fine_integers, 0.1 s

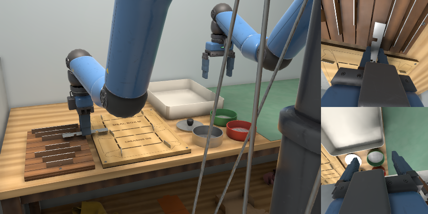R 612 -211 151, 0 0 -100, 0 -100 0, 94. L 527 306 26, 0 -1 -100, 100 6 0, 23. Base. Camera -406 377 446, 88 -31 -35, -33 -94 1
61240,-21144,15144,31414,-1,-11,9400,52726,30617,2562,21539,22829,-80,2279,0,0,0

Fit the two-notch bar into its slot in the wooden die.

61221,-21152,15153,31412,-6,-5,9400,52714,30586,4319,21538,22827,-70,0,-14,-7,1
